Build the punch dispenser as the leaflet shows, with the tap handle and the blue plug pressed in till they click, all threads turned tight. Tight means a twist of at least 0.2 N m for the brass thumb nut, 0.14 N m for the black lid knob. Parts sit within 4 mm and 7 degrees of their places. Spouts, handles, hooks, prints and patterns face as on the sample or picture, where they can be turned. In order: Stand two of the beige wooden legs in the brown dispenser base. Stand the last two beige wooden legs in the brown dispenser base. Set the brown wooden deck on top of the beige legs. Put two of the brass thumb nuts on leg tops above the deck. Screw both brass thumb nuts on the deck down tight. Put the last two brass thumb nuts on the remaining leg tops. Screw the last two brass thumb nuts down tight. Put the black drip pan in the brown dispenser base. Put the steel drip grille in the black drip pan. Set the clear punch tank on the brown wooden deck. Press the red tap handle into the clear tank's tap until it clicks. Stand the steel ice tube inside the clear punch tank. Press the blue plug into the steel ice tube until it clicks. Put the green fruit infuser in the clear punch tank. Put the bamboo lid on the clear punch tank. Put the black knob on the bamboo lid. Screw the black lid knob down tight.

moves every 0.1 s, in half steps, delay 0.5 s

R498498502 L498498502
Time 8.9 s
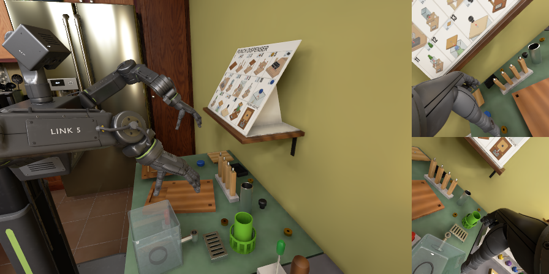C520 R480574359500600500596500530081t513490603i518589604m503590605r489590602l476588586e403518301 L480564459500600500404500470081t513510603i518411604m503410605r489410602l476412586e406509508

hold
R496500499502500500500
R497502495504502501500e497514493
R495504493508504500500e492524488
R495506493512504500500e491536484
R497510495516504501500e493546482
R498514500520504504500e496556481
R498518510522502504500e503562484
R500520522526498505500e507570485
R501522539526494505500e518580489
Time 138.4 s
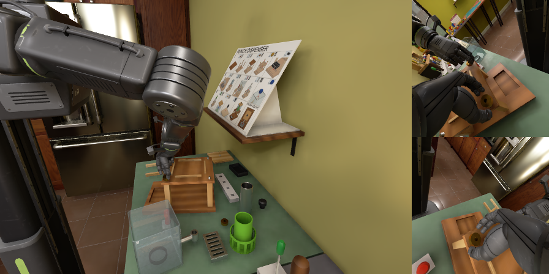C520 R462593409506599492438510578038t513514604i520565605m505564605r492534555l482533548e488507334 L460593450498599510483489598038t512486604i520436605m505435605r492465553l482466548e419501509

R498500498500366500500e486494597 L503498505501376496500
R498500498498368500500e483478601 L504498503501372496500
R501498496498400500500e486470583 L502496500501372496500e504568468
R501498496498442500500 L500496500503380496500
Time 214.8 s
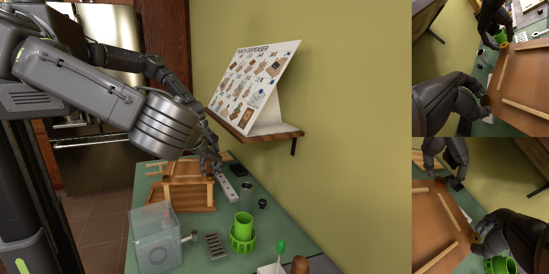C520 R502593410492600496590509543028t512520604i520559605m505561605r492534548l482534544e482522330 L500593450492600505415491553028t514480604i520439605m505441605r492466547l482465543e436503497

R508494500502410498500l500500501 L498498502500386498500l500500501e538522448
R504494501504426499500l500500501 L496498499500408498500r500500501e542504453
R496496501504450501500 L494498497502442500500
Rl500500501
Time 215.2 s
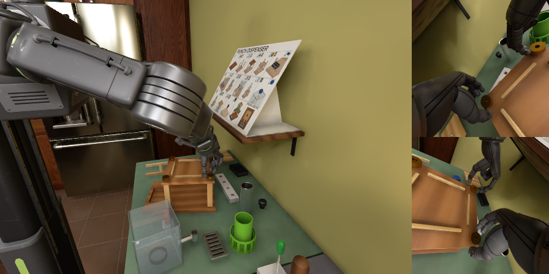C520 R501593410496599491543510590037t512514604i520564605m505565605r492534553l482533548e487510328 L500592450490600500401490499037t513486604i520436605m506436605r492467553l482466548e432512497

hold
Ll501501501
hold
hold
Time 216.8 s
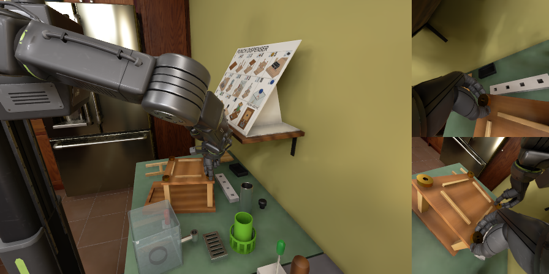C520 R501596411502600491481509598022t513522604i520557605m506557605r492534555l482533550e488509333 L500596450494600494430491429022t513477604i520443605m506443605r492466555l482468550e440516487

R498498500502566500500 L497498495500606500500
R500498500502566500500t503518494r500500498l500500498 L497498495498588498500r500500498l500499498
R502498498502572498500 L498498498498572500500
R502498498500584498500 L498498498498560500500e520466490
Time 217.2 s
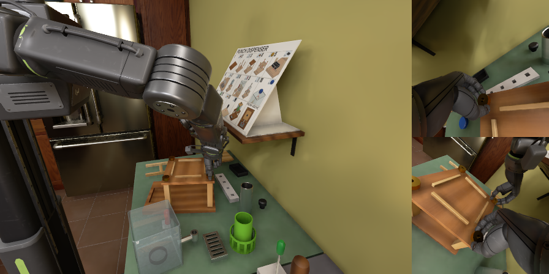C520 R502596411501600491502509600019t513524604i520556605m505556605r492534552l483533547e489506334 L500596450492600497409491459019t513476604i520444605m504445604r492467552l483467547e438512491

R502498498500596498500r499501498l500501499 L498498498500554500500r500499498l500499499e521474486
R500498498500610498500 L498500498500550498500e517482485
R500498498500614498500e482546539 L498498498500546498500e510494490
R498498498500586498500 L498498498500532498500
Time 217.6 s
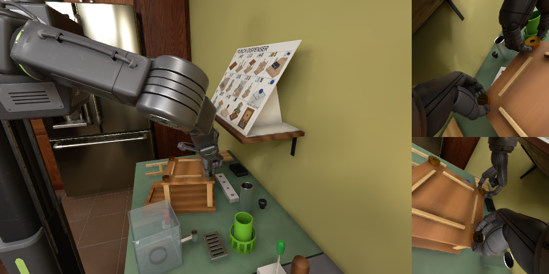C520 R501596411496600491538509592019t512523604i520555605m505556605r492534550l482533545e487511329 L500596450491600502403491521019t513476604i520444605m504445604r492467550l482467545e436506496

R498498498500550498500 L498498498500518500500
L496498497500508500500t501483494r500499499l500499499
hold
hold
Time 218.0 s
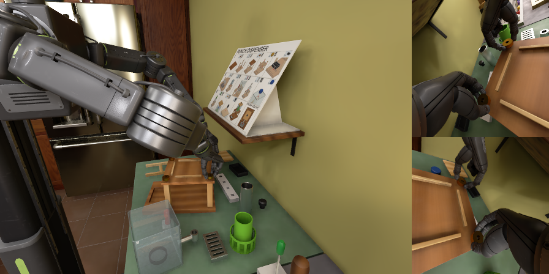C520 R502596411493600494579509561019t512524604i520555605m505556605r492534548l482534544e482521328 L500596450492600505415491552019t512476604i520444605m504445604r492466548l482466544e439501494

hold
hold
hold
hold
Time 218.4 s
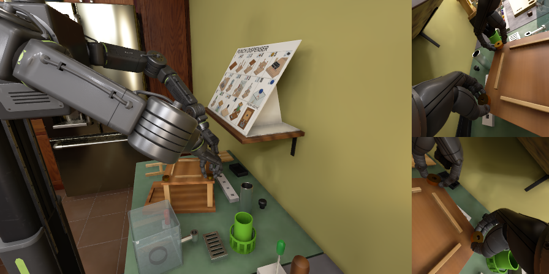C520 R502596411492600498596509527019t512524604i520555605m505556605r491534548l482534543e481525332 L500596450493600506423491563019t513476604i520444605m505445604r492466548l482466543e440501494

L494498497
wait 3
Rt502509498i499496499m500496499r500501500 Lt500491498i499505499m500503499
Rt500499500i500499500m500499500r500500499 Lt500499500i500501500m500501500
Ri500501500m500501500r500499500 Lt500501500i500499500m500499500e495512503
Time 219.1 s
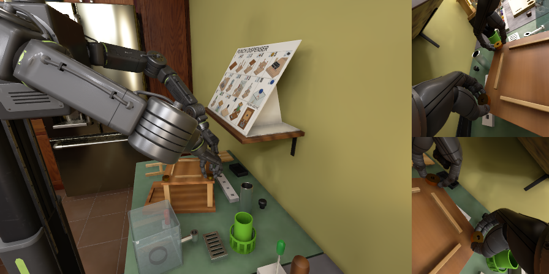C520 R502596410492600498596509527019t512524604i520555605m505556605r491534548l482534543e481525333 L500596450493600506423491563019t513476604i520444605m505445605r492465547l482465543e439501494

R498496500500498500500t500499500i500502500m500502500r500499500 L496496497500498500500t500501500i500498500m500498500
R498486500500486500500t500499500i500503500m500503500 L496486497500488500500t500501500i500498500m500497500e486508512
R498474500500468500500t500498500i500503500m500503500 L496474497500472500500t500502500i500497500m500497500e481508517
R496476497500436500500t501492500i500507500m500506500r500500502l500500502 L496476497500452500500t500508500i500494500m500493500r500501503l500501503e472522521
R496484497500404500500t501493500r500501504l500499503e520446467 L496484499500432500500e470540517
R496494499500384500500m500504500r500500504l500499502e523436474 L498492500500410498500t500506500m501495500r500501506l501502505e472556509
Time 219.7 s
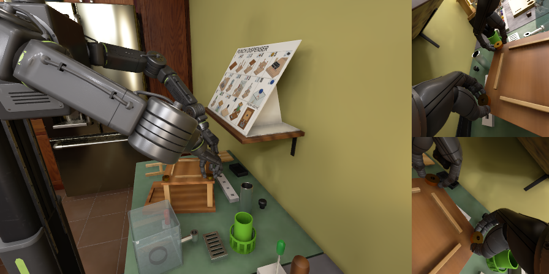C520 R502596410492600498596509527023t512521604i520556605m505557605r492534548l482534543e481525333 L500596450493600506423491563022t513478604i520443605m504444605r492465547l482465543e439501494

R496496499500378500500l500499504 L502496502500392498500l500501503e480560496
R498498500502382500500r500500502 L504496503501378496500l500500502
R498496500502390502500r500500502 L502496502501372496500r500500502l500500501e513552464
R502496498502402500500 L500498502501376496500r500500502l500500501e527538454
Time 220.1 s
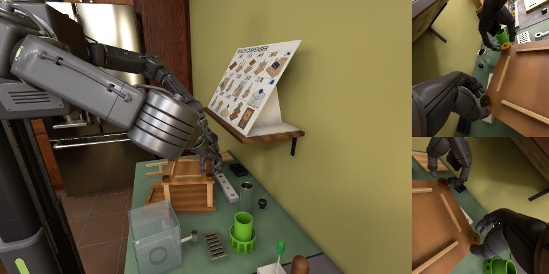C520 R501593411492600495587509548032t512517604i520562605m505562605r492534549l482534544e482522330 L500593450491600504413490549031t512482604i520438605m505439605r492466548l482465544e436503497

R508494500502410498500r500500502l501500501e506488523 L498498502502386498500l500500501e538522448
R506494501502426498500 L496498499502408500500l500500501e542506453
R498496502504450501500r500500502 L496498497502442500500l501501502
R494496499l500500501
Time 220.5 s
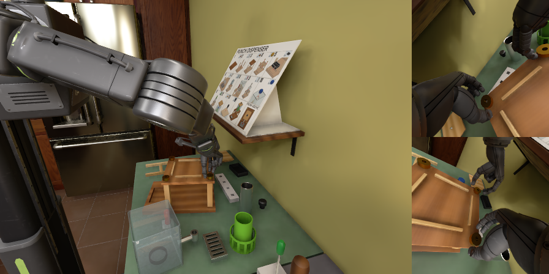C520 R500593410496599490536510593038t513514604i520564605m505564605r492534553l482533548e486511328 L500592450490600499401490490038t512486604i520436605m505436605r492466553l482466548e432512497

L496498497
hold
hold
R498514502t500502500i500498500m500498500 L498516502t500498500i500502500m500502500e508496491
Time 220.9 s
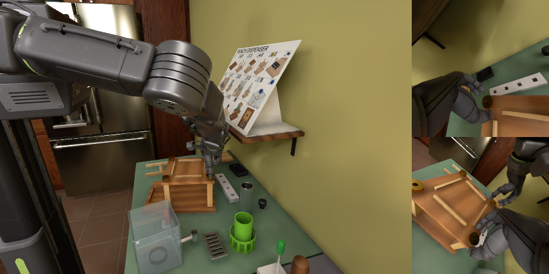C520 R502593411501600490488510599038t513514604i520564605m505564605r492534555l482533549e489505332 L500592450494600494425491434038t512486604i520436605m505436605r492466555l482467549e437517490

R498528502t500508500i500492500m500492500 L500530502t500492500i500507500m500507500e513496486
R498526502t500512500i500488500m500488500 L500526502t500488500i500512500m500511500e512494488
R498514500t500504500i500496500m500497500 Lt500498500i499501500m500501500
Rt500505499i499498499m500498499r500500499l500500499 Lt501492498i499503499m500503499r500500499l500499499
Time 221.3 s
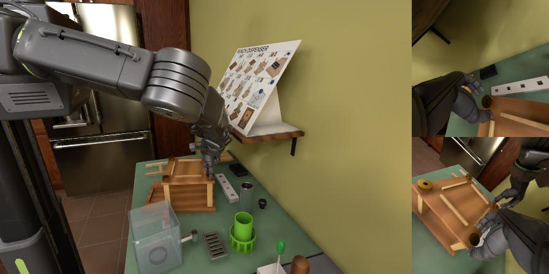C520 R501592410502600492482509598038t513514604i520564605m505564605r492534556l482533550e488507332 L500592450494600494430491429038t512486604i520436605m505436605r492466555l482468550e439516488

R498498500498506500500t501511497i499497499m500497498r500500497l500500498 L498498500500508500500t502486496i499506498m500505498r500500497l500500498
R498498500498524498500t502518495i499493498m500492497l501500498 L498498500500544500500t502480494i499511498m499510497
R498498500498546498500i499492498l501500498 L498498500500582500500i499510498l501500498
R496498499500560500500t502517495i499490497m499491497r500500498l501501498e506480501 L498498500500612500500r500500498l501500498
